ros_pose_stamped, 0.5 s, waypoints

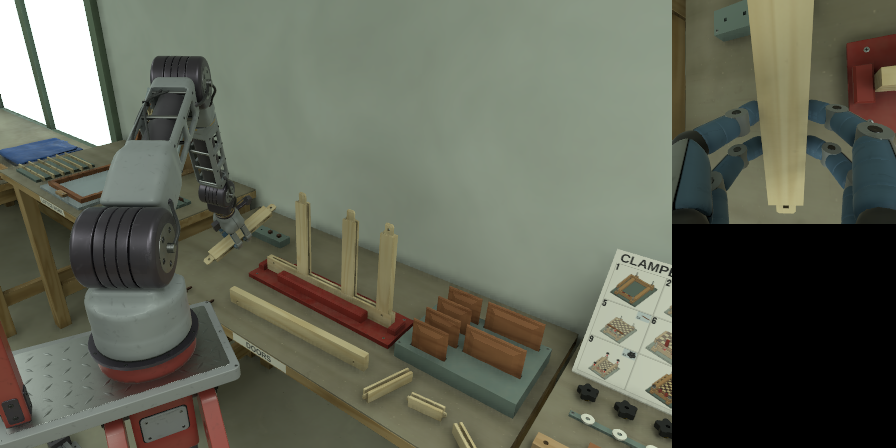R 791 -331 119, 46 -28 -84, -86 -37 -35, 33, tips 19 -24 146, 18 24 146, -18 24 146, -18 -25 146. Base. Camera -582 21 872, 79 -41 -45, -45 -89 1
pose: {position: {x: 0.7911, y: -0.3312, z: 0.1189}, orientation: {x: -0.780, y: 0.559, z: -0.280, w: 0.021}}
gripper: {position: 0.0327}
thumb: {thumb_x: 0.0189, thumb_y: -0.0245, thumb_z: 0.1458}
index: {index_x: 0.0184, index_y: 0.0243, index_z: 0.1458}
middle: {middle_x: -0.0184, middle_y: 0.0242, middle_z: 0.1457}
ring: {ring_x: -0.0184, ring_y: -0.0246, ring_z: 0.1461}
base: {forward: 0.0000, left: 0.0000, turn_left: 0.000}

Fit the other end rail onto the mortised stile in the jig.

pose: {position: {x: 0.7381, y: -0.3594, z: 0.1620}, orientation: {x: -0.710, y: 0.498, z: -0.478, w: -0.142}}
gripper: {position: 0.0178}
thumb: {thumb_x: 0.0188, thumb_y: 0.0007, thumb_z: 0.1351}
index: {index_x: 0.0184, index_y: -0.0116, index_z: 0.1289}
middle: {middle_x: -0.0184, middle_y: -0.0106, middle_z: 0.1297}
ring: {ring_x: -0.0184, ring_y: 0.0127, ring_z: 0.1283}
base: {forward: 0.0001, left: 0.0001, turn_left: 0.000}
